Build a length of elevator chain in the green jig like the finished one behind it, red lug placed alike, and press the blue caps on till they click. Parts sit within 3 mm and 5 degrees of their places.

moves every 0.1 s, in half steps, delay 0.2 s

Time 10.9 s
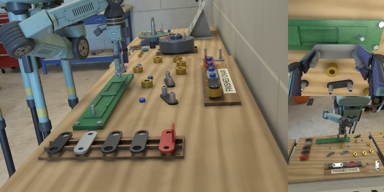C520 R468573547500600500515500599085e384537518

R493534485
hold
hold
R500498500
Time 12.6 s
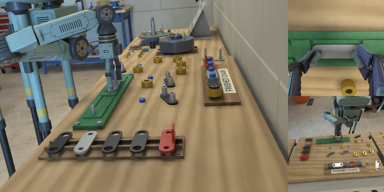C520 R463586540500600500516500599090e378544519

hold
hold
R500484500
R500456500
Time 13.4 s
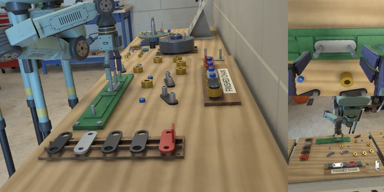C520 R465577542500600500519500598100e379540519

R574494558500538500500
R576502557500540500500e596466489
R576502557500540500500e606492481
R576502557502540498500e609506483
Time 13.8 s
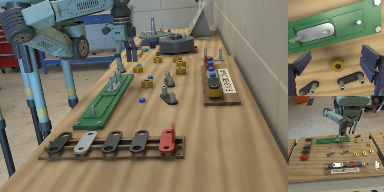C520 R479573552500600500543501590100e394526519

R578502557502540498500e612510488
R576502557500540498500e606500499
R576504559500540500500e610504507
R576502559500540498500e603500514
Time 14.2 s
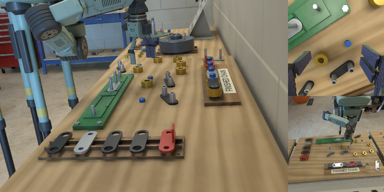C520 R494573564500600500566500575100e416524516

R578502559502540498500e606512518
R576500557502540498500e596500526
R578502559500540498500e597506530
R574502558500538498500e592508535
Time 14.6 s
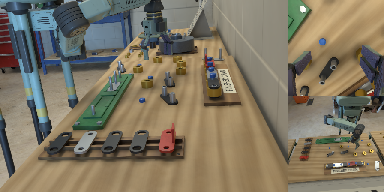C520 R510573576500600500585500553100e438525519

R576502559500540498500e587502543
R578502557502540500500e578494549
R578502557500540498500e580510548
R576502557500540498500e579516550
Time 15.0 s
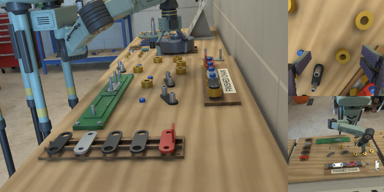C520 R526574588499600500596501527100e458525526

R574502558500540498500
R575502555500540498500
R576500557502540498500
R575502555502538498500
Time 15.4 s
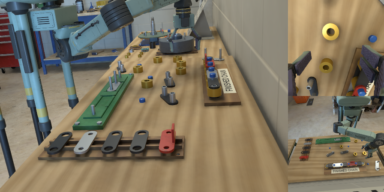C520 R541574600499600500600501499100e474527538

R575500555500538498500
R578500557500540498500
R580502558500542498500
R575504555500540498500
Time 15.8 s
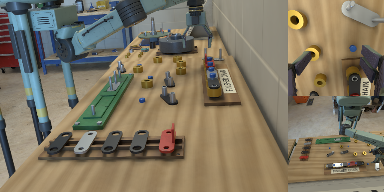C520 R559574613499600500595501468100e490526558

R571502552500536498500
R558500543502530498500
R541500528502520498500
R519500510500510498500
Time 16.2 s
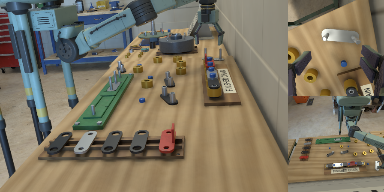C520 R571575623499600500585501447100e497528572

hold
hold
R502500498
hold
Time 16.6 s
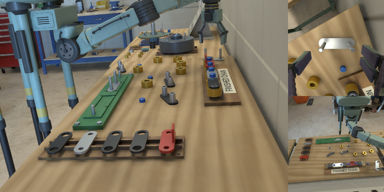C520 R575575626499600500581500441100e499530579

hold
hold
R500520502
R500540502
R502560502
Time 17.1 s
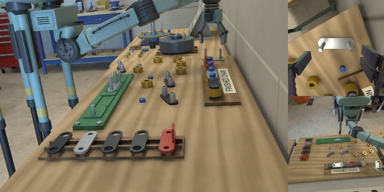C520 R575575626500600500581500441100e499530579

R502560500
R500550500
R500532500
R500516500
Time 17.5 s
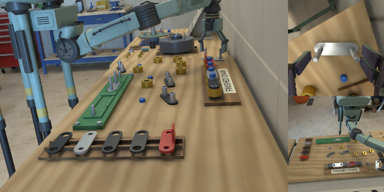C520 R575586626499600500581500441100e500534577

R500506500
hold
hold
R500500500500500500474
hold
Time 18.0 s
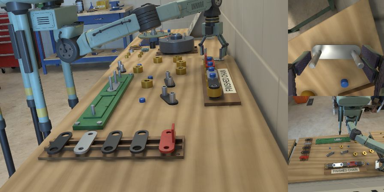C520 R575590626500600500581500441100e501536576

hold
hold
hold
hold
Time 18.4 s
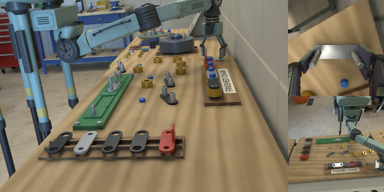C520 R575590626500600500581500441085e501536576

hold
hold
R498484498
R497456497
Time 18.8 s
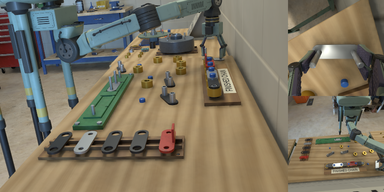C520 R575589626500600500581500441085e501536576

R484428485500504498500
R466416466500508498500
R446428442500514500500
R431458427502518502500
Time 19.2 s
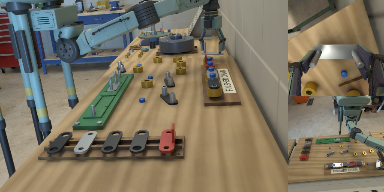C520 R573580624500600499580499440085e499532575

R421486417500522502500e440482394
R418498415500522502500e438502393
R418502413500522502500
R418502415500522502500
